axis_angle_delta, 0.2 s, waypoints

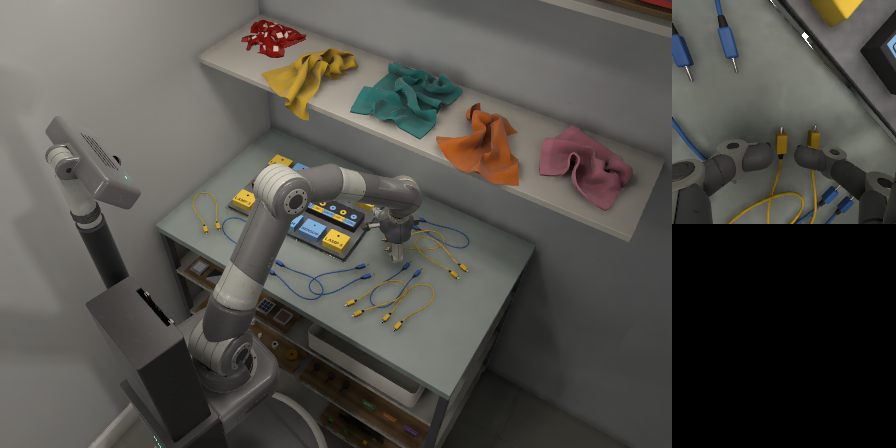R 672 15 28, 12 17 -98, 56 80 21, 19, tips 0 -22 158, 30 125 157, 0 20 160, -30 125 157. Base. Camera -233 -691 1381, 46 48 -74, 73 -69 0

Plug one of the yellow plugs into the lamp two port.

position: 0.0 0.1 -1.5; rotation: -0.02 -0.45 -0.90 0.1; gripper: 1.9; thumb: 0.0 0.0 0.0; index: 0.0 0.0 0.0; middle: 0.0 0.0 0.0; ring: 0.0 0.0 0.0
base: 0.0 0.0 0.0
